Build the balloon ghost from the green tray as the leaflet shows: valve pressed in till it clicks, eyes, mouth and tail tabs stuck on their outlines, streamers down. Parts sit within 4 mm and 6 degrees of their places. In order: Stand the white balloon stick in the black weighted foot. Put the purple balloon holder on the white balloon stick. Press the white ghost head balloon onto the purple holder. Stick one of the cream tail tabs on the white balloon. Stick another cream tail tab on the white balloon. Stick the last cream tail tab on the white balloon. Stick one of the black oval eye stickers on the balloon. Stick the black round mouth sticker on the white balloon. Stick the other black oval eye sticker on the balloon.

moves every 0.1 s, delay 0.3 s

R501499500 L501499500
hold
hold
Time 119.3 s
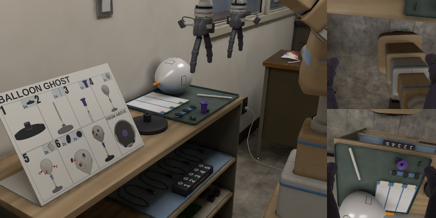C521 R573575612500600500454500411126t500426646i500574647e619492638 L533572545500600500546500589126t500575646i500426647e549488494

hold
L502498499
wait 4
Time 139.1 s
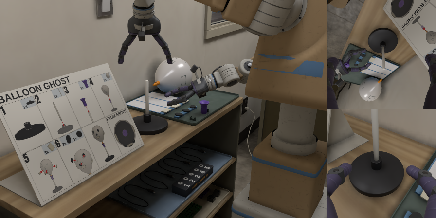C521 R515613580408537489489502599073t500451646i500541647e626566606 L488563524500594534400500500126t500575646i500426647e484493446

R545503532500493499500t500508500i500495500e530473516
R544503531500493499500t500511500i500495500
R544503531501492499500t500512500
R544503531501491499500t500502499i500494499
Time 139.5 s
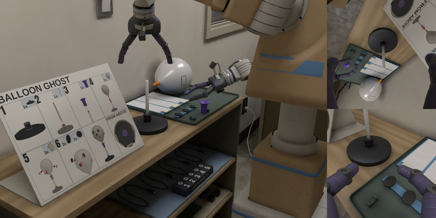C521 R532614591410538481480502598053t500460646i500530647e642556613 L488563524500594534400500500126t500575646i500426647e484493446

R544504531501490499500t500501500i500499500
R540507529502488499500t500503499i500497499
R531511524503487499500t500509499i500492498
R509513509502492499500t500501500i500501500
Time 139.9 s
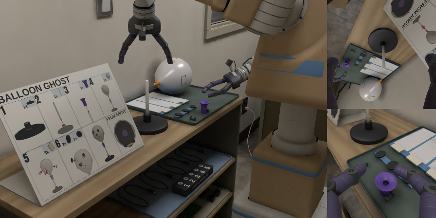C521 R551616605413540471468501595042t500468646i500526646e652546616 L488563524500594534400500500126t500575646i500426647e484493446

R492512497t500500501
R491506495i500505501
R497501497
R500499498500500500500
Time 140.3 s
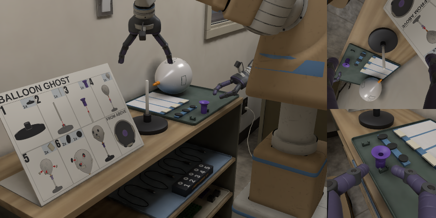C521 R557622610418542461457500590036t500472646i500524646e650547616 L488563524500594534400500500126t500575646i500426647e484493446

hold
hold
hold
hold
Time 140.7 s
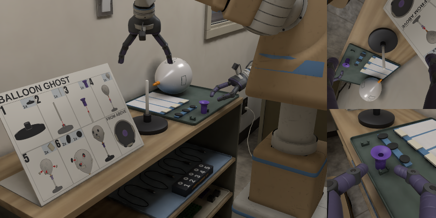C521 R557622610418542461457500590038t500472646i500526646e649548616 L488563524500594534400500500126t500575646i500426647e484493446

R499498498
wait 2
R495504495
R488510492
R484514490500500499500
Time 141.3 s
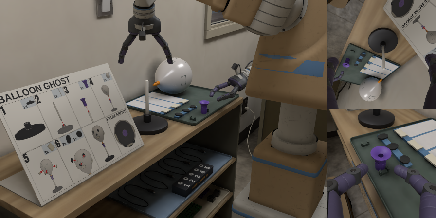C521 R556622609418542461457500590038t500472646i500526646e649548616 L488563524500594534400500500126t500575646i500426647e484493446

R484514491
R486511492
R488507492
R490505493
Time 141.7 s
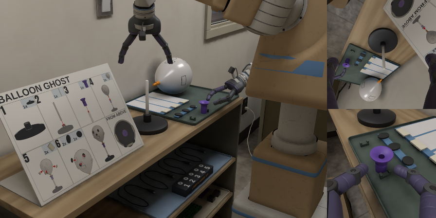C521 R551627607418542461457500590038t500472646i500527646e643554614 L488563524500594534400500500126t500575646i500426647e484493446

R491504494
R495501497
R498499498
hold
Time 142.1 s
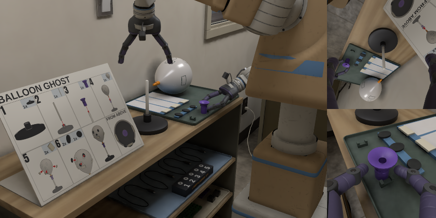C521 R546631604418542461457500590038t500472646i500527646e638557613 L488563524500594534400500500126t500575646i500426647e484493446

hold
hold
hold
R501498499
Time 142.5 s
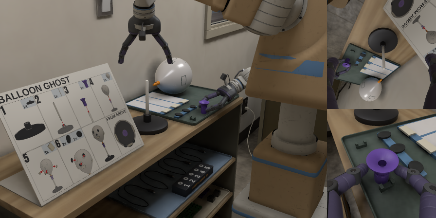C521 R545632603418542461457500590038t500472646i500527646e638557613 L488563524500594534400500500126t500575646i500426647e484493446

hold
R501499499
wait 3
Rt500506500i500495500
hold
Rt500506500
Rt500506500i500495500
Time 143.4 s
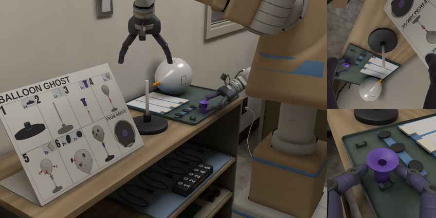C521 R545632604418542461457500590033t500475646i500524646e638557613 L488563524500594534400500500126t500575646i500426647e484493446

Rt500506500
Rt500506499i500496500
Rt500503499i500496499
Rt500508496i500486495
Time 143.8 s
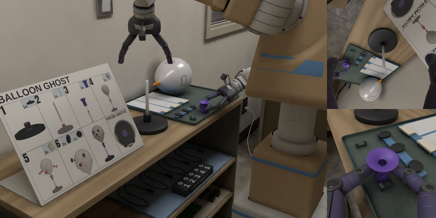C521 R545632604418542461457500590023t500481647i500521647e638557613 L488563524500594534400500500126t500575646i500426647e484493446

Rt500513494i500478491
Rt500514494i500477490
Rt500514494
R501498499
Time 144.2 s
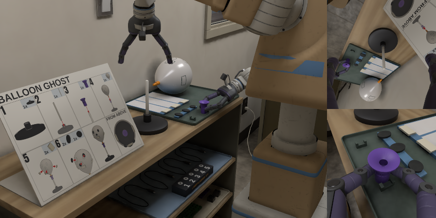C521 R545632604418542461457500590019t500484645i500519646e638557613 L488563524500594534400500500126t500575646i500426647e484493446

Rt500512496i500481493
Rt500507498i500488496
Rt500505499i500490497
R500494499t500506498
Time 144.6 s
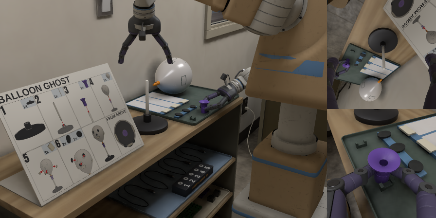C521 R545632604418542461457500590019t500484645i500519646e638557613 L488563524500594534400500500126t500575646i500426647e484493446

R500486499
R500479499e505486509
R500475498
R498475498500502500500
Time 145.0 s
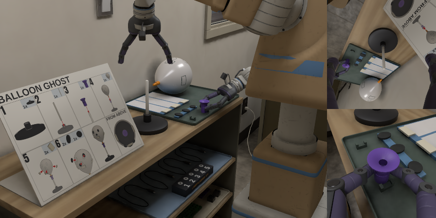C521 R545629604418543461457500590020t500483646i500519646e639556614 L488563524500594534400500500126t500575646i500426647e484493446

R493474498501505500500
R483474493501509501500
R470475488501513501500
R462477482501514501500
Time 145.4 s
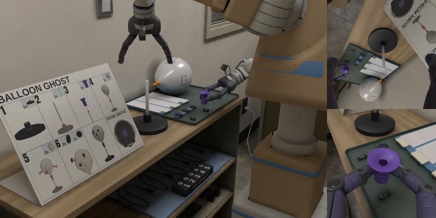C521 R543619603417543465461500592020t500483646i500519646e644549617 L488563524500594534400500500126t500575646i500426647e484493446

R458477478501513501500t500507497i500489496
R459477477501511500500t500509497i500486495e472510496
R459475476501511500500t500510497i500485495e467509496
R460473475501510500500t500511496i500483494
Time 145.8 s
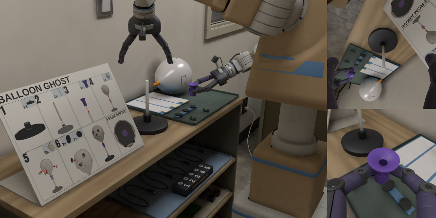C521 R528610598411542482479498598020t500483646i500519646e640552616 L488563524500594534400500500126t500575646i500426647e484493446

R462472474500510500500t500512495i500481492
R464470474500509501500t500513494i500478491
R466468474500509501500t500512495i500481492
R468467475500510500500t500510496i500483493e457502485
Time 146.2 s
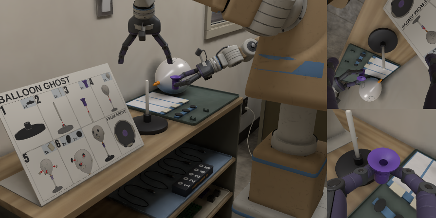C521 R510599588410543495494498600019t500484646i500519646e625556614 L488563524500594534400500500126t500575646i500426647e484493446

R469465473499510500500t500508497i500485494e455504479
R471463473499511500500t500510496i500483493e458513469
R475463475499514500500t500512496i500481493e458512464
R483475480499512500500t500513495i500479491
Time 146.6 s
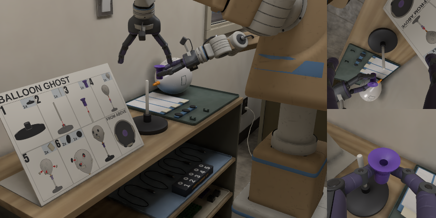C521 R494583576410542509509499600019t500483646i500519646e608559607 L488563524500594534400500500126t500575646i500426647e484493446

R491495488500508500500t500514495i500478491
R497506496500504500500t500512496i500481493
Rt500507498i500488496
R502500500500501501500t500505498i500490497
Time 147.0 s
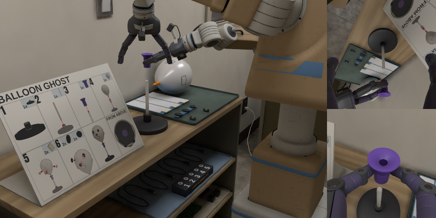C521 R487576569412543521523500597019t500484646i500519646e594561596 L487563523500594534400500500126t500575646i500426647e484493446

hold
hold
hold
hold
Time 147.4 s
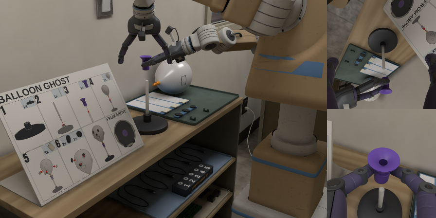C521 R487577569412542522525500597020t500483646i500519646e593560596 L488563524500594534400500500126t500575646i500426647e484493446

hold
R502499500
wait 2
R502509500501500499500
R504518500502500499500
R504519500502500500500
R503515501502500500500
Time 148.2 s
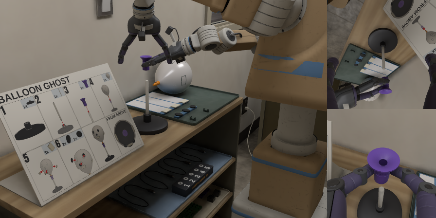C521 R487581569413543523525499597020t500483646i500519646e593560596 L488563524500594534400500500126t500575646i500426647e484493446

R502511500e499499500
R502508500
R502506500
R502507499
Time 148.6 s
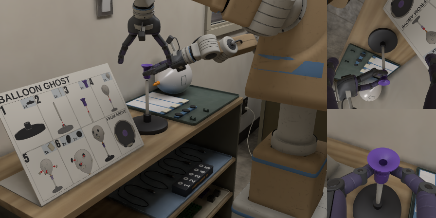C521 R488587569413543524525497597020t500483646i500519646e593560596 L488563524500594534400500500126t500575646i500426647e484493446

R501509499
R501511500
R501510500
R502507500
